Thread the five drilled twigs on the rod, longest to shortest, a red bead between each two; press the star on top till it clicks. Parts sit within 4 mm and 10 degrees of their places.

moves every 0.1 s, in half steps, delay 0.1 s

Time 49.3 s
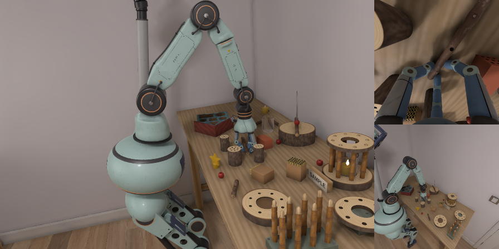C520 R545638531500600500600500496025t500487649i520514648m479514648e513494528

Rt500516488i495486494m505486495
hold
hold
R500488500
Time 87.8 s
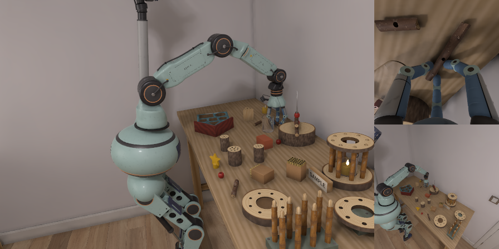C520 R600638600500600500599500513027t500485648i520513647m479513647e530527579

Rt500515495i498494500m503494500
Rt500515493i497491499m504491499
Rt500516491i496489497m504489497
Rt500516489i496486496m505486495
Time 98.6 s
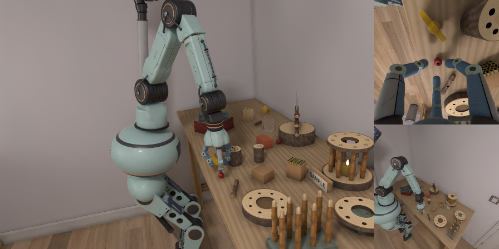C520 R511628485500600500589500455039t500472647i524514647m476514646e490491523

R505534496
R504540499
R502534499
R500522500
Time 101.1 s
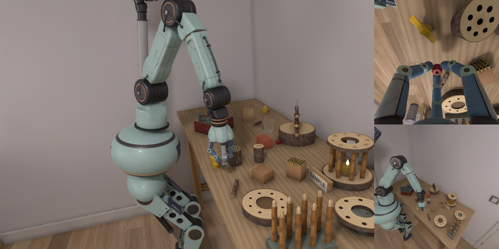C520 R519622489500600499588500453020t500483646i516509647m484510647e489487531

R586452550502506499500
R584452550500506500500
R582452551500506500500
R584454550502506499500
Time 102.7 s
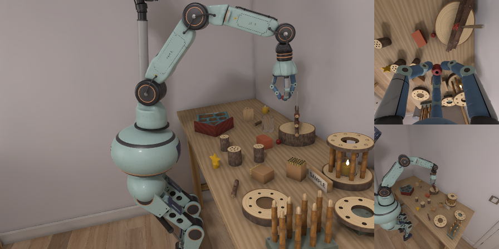C520 R592579533499600500579500439020t500482646i516509646m484509646e511498550

R569468542502504499500
R550484529502504499500
R530496518
R512500507
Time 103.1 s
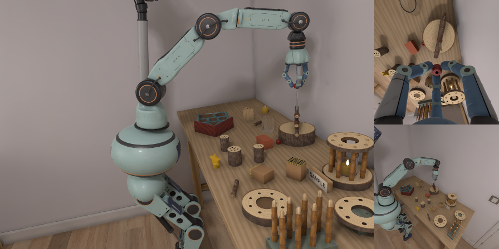C520 R605574541499600500577500437020t500482646i516509646m484509646e519507551

Ri497498499m504499499
hold
hold
hold
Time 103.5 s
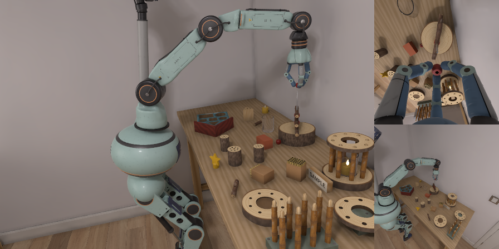C520 R606574541500600500577500437020t500482646i516509647m484510646e520507551

R503504510
R504508522
R506512527
R507514529
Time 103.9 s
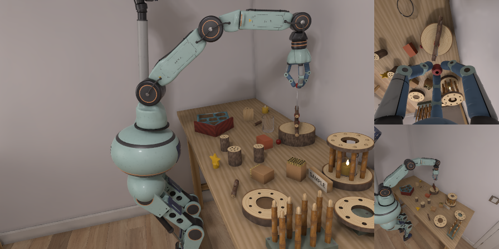C520 R607575544500600500577500437020t500482646i516509647m484510646e520508553

R504516520
R500520508
R500520500
R499516498
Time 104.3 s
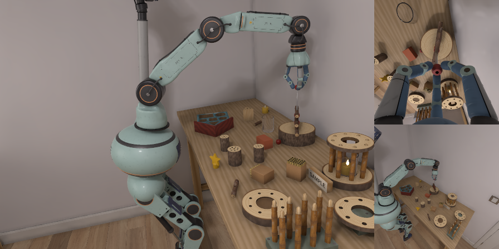C520 R607579548500600500577500437020t500482646i516509647m484510646e521508554

R499510498
hold
hold
hold
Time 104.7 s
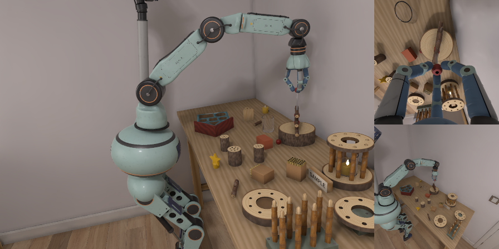C520 R607581548500600500577500437020t500482646i516509647m484510646e521508554

hold
R500512500
R500528500m503497499
R502550499500502500500
R502564499
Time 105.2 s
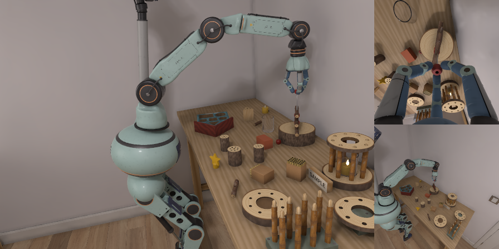C520 R607585548500600500577500436020t500482646i516509647m484509646e522509554

R500566500
R500560500
R500542500
R500528500
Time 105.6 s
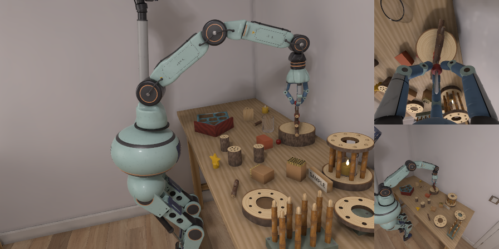C520 R607599548500600500577500436020t500482646i516509647m484509646e524512554

R500512500
hold
hold
hold
Rt500502499i498499499m502499499
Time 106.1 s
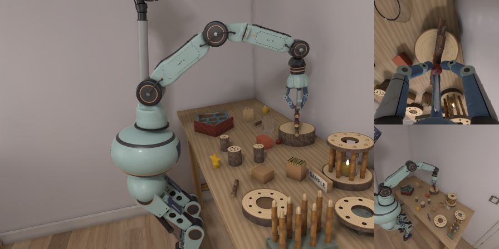C520 R607601548500600500577500436021t500482646i516509647m483509646e524513554

Rt500501500i499500500m501500500
Rt500498500i502501500m498501500
Rt500495500i504502500m496502500
Rt500491500i508505500m492504500
Rm494504500
Ri504503500
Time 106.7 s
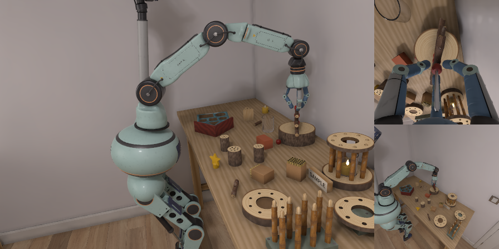C520 R607601548500600500577500436036t500474647i523513647m477512646e524513554

hold
hold
hold
R500486500
R500468500
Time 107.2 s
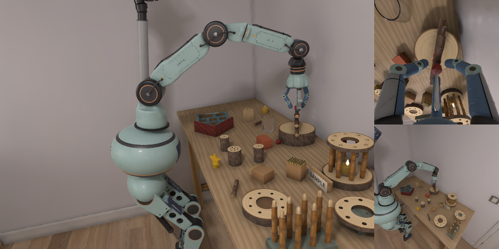C520 R607600548500600500577500436039t500472647i524514647m476514646e524512554

R500442500
R500418500
R499400498
R491402492500498500500
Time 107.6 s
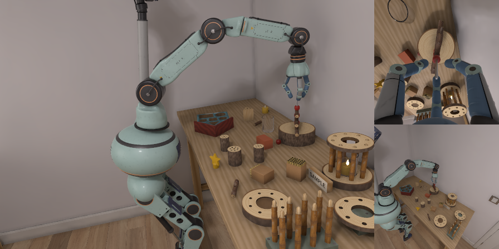C520 R607583548500600500577500436039t500472647i524514647m476514646e521508554

R468450468500496500500
R443500442500494500500
R431532429500492500500
R428542427498490501500
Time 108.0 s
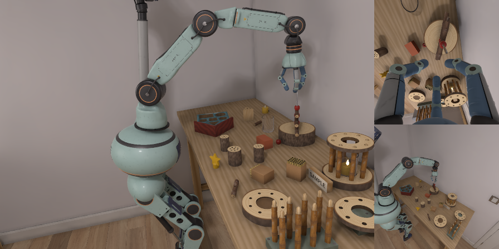C520 R597579537501600500580500439039t500472647i524514647m476514646e512499550

R428546427499490502500
R430546427501490502500
R430546427500490500500
R431544429498492501500
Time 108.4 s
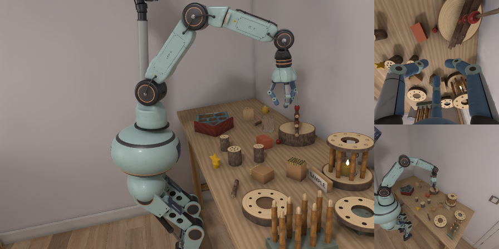C520 R582590521501600501584500446039t500472647i524514647m476514646e505493545

R429546429498492501500
R428546427498492501500
R431544429500492500500
R431546429500492500500
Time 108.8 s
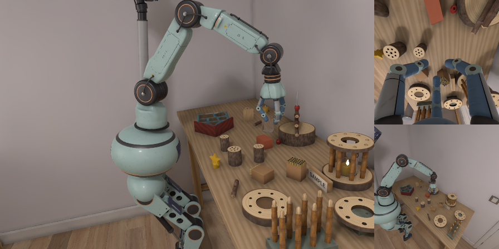C520 R566600505501600500587500451039t500472647i524514647m476514646e500491539

R431546429499492502500
R431546429499492502500
R430546427498492501500
R428546427498490501500
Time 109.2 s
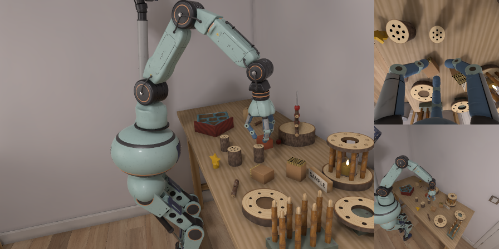C520 R551610489500600500590500457039t500472647i524514647m476514646e498492531

R428544427498490501500
R431544429500492500500
R430546427500492500500
R431546429498492501500
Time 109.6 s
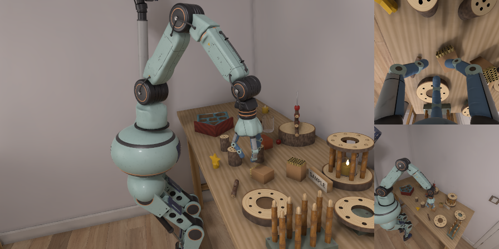C520 R535620473501600501593500463039t500472647i524514647m476514646e496496520

R434542434498494501500
R443538440498494501500
R460526458
R474516474498496501500
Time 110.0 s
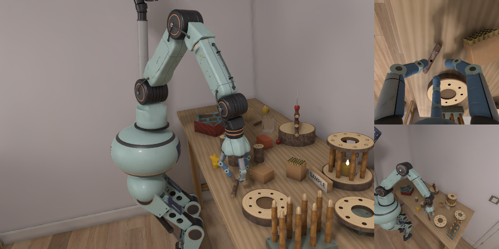C520 R523628460501600500595499468039t500472647i524514647m476514646e493500511

R488508489
hold
R500500500
hold
hold
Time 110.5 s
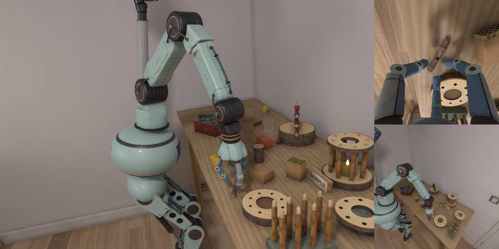C520 R521629459500600500595500469039t500472647i524514647m476514646e493501509

R502504499500498500500
R502510499500494500500
R501524498500494500500
R501536498
R501536498
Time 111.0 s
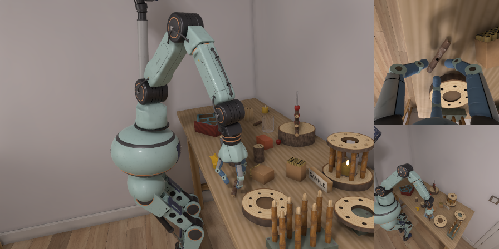C520 R522633458500600500596500472039t500472647i524514647m476514646e495504507

R502526499
R500518500
R500514500
R500510500
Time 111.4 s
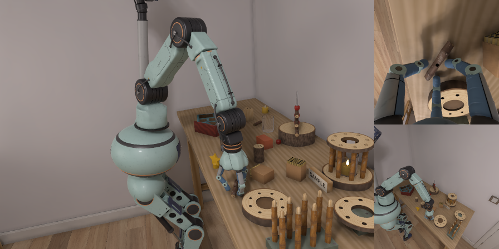C520 R522638458500600500596500472039t500472647i524514647m476514646e496507505

hold
R500504500
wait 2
R500500500
R498496501
hold
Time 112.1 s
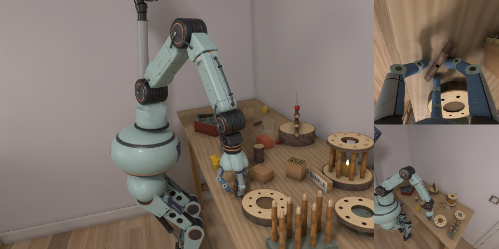C520 R522639458500600500596500472039t500472647i524514647m476514646e496507505

R500498500
hold
hold
Rt500509500i494497500m506497500
Rt500514500
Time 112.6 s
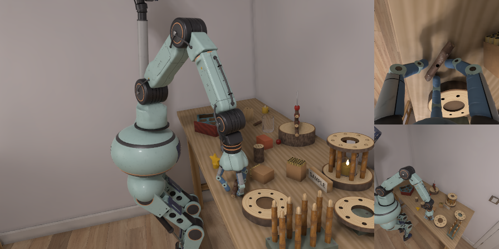C520 R522638458500600500596500472036t500474647i523513647m477513647e496507505

hold
hold
Rt500508499i498497500m502498500
Rt500510497i497495499m503496499
Rt500512496i497493499m504494499
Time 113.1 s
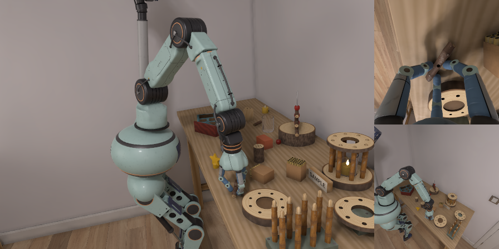C520 R522638458500600500596500472025t500484648i519512647m481513647e496506506

Rt500513494i496492497m505492498
Rt500514493i496490496m505490497
Rt500514491i495489495m506488496
hold
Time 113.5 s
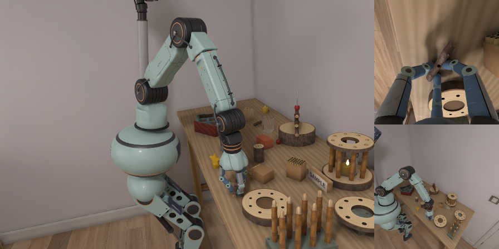C520 R522638458500600500596500472023t500485647i518512647m482512647e496507505

R500500500
R500498500
R500488500
R500472500
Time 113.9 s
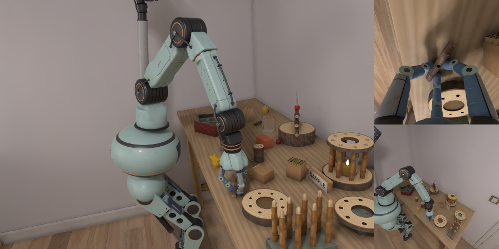C520 R522637458500600500596499472022t500485647i518511646m482511647e496506506

R506448507
R515428516
R536426535
R555436552
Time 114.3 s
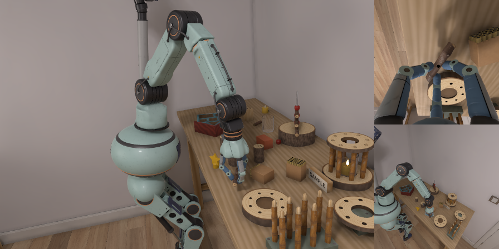C520 R526623462501600499596499472022t500485647i518511646m482511647e493498514

R567446564
R570448567
R567452566502502501500
R567452564
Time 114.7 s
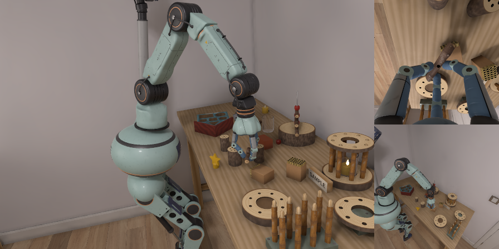C520 R540612476500600500596500471022t500485647i518511646m482511647e495493525

R571450564502502499500
R570450567
R567450566
R567452564
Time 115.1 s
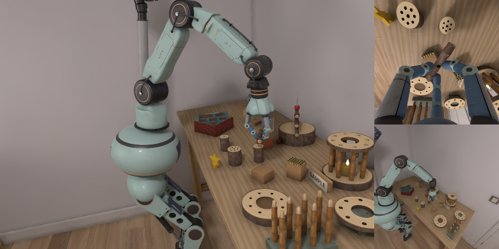C520 R556601491500600500595500470022t500485647i518511646m482511647e497490534

R569452563502502499500
R569452565
R570450567
R569450565
